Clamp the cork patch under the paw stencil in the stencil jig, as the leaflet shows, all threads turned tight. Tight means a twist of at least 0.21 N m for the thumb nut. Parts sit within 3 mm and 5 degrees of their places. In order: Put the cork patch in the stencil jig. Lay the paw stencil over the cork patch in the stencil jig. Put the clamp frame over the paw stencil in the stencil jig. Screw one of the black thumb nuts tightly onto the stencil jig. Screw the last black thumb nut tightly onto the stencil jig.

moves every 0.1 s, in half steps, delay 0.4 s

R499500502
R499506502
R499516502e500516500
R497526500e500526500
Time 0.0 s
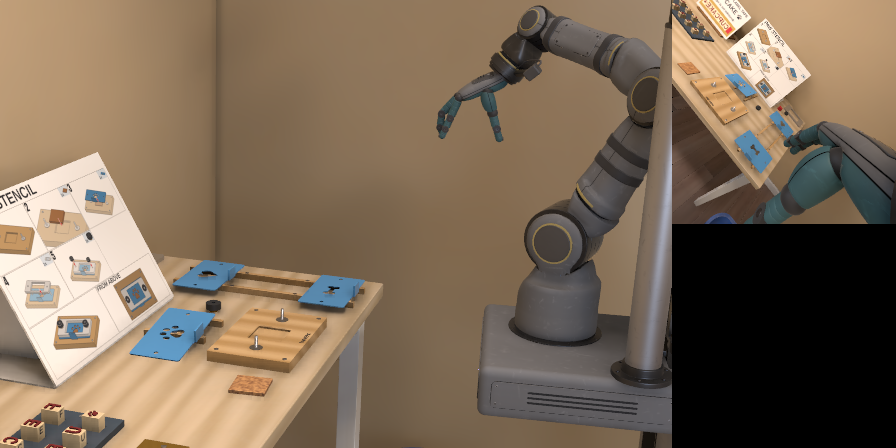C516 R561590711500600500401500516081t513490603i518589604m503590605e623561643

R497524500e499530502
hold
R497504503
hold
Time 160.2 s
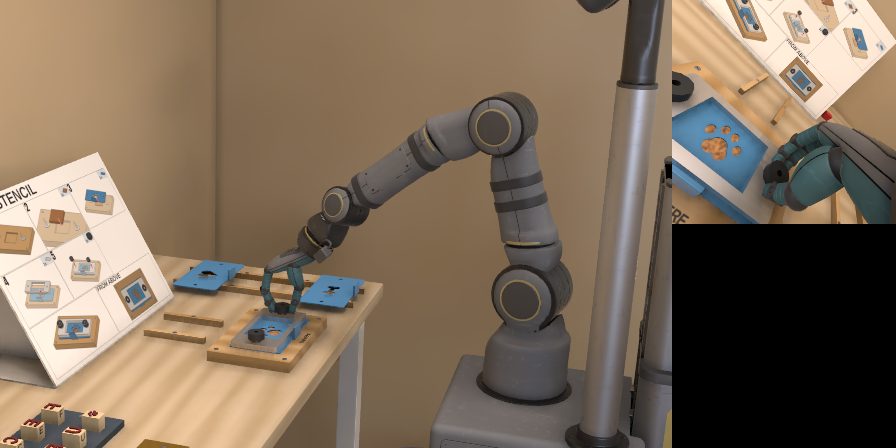C516 R481662684500600499410500543020t511522604i520555605m506555606e564572646

R502498504501574498500t508527489
R502498504501576498500
R502498504501574498500
R503500503501570498500
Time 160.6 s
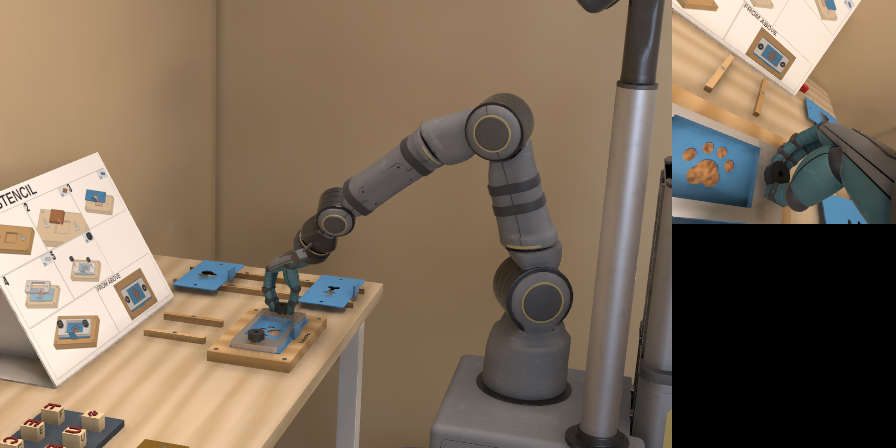C516 R481662684499600498433501574019t509523604i520554605m505555606e561573640

R503500503501568498500
R503498503501568498500t511527489
R502498501500566500500
R500500500500562500500
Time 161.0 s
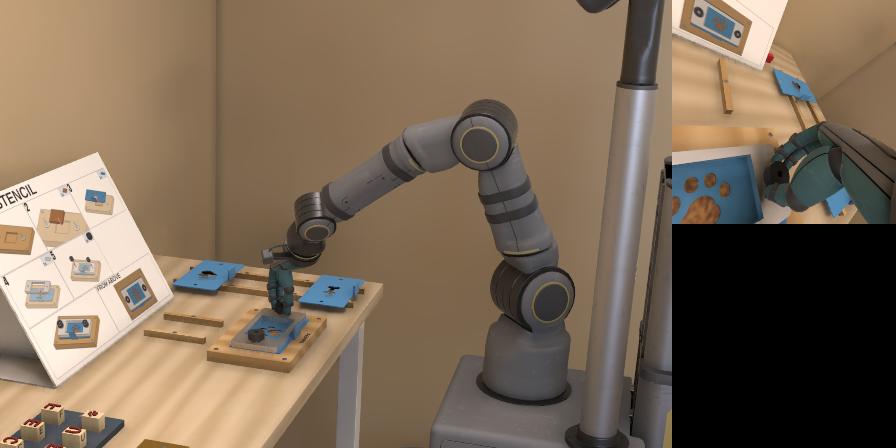C516 R481662684499600499472501596019t508523604i521554605m506555606e554576634

R500498500500560500500t514527489i497486495
R500498500498554499500
R499498502498548499500t516527489
R499500502500540500500
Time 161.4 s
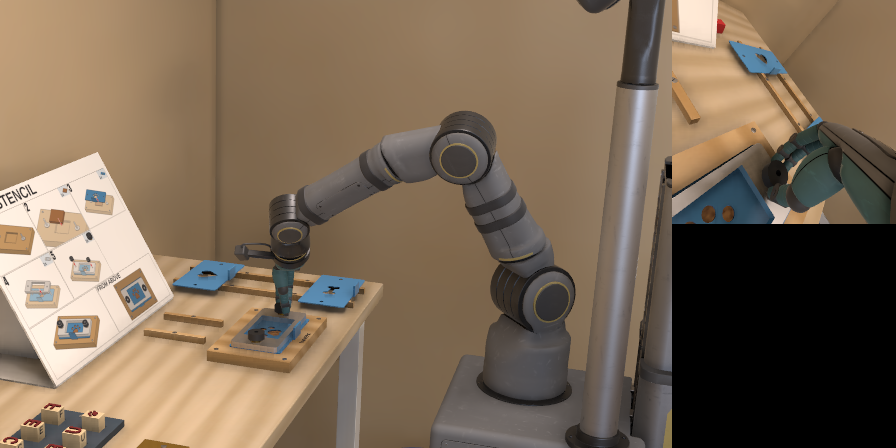C516 R482663684499600500513500599017t506524604i521554605m506553606e546580631

R499500502500534500500t518527489i496485494
hold
R496498502499510502500
Rt518527488m499490495
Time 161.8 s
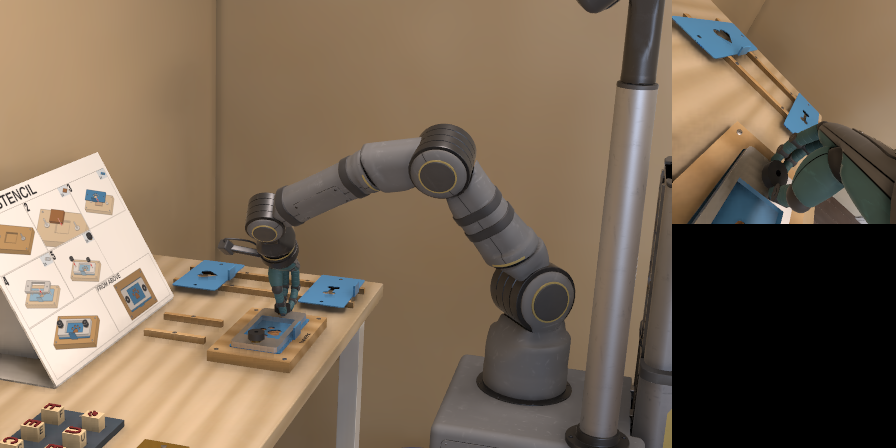C516 R482663684500600500542500591017t505524603i521554605m506553606e539585630

hold
hold
Rt511514497i499492498m500495498
Rt500499500i500499500m501500500
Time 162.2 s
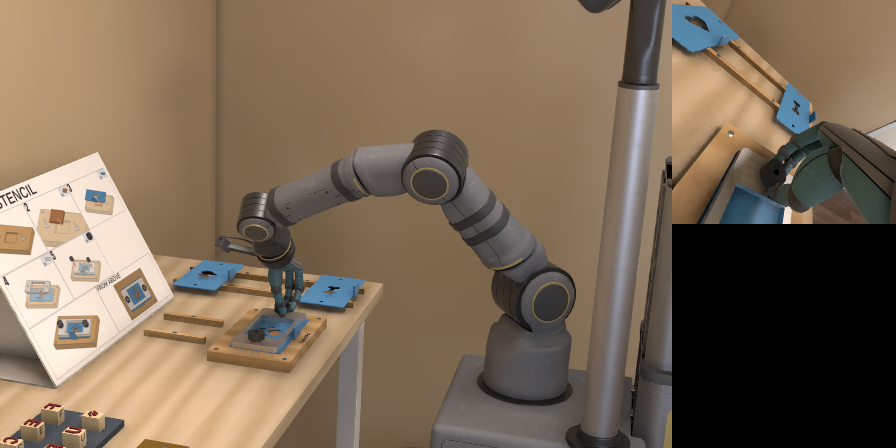C516 R482663684499600500551500586015t507524604i520554605m505550605e538586630

Rt500499500i500501500m501501500
Rt501498500m500501500
Rt502498500i499502500m500502500
Rt502497500i500502500m500502500
Rt504492501i500509500m500510500
Rt506492501m501513500
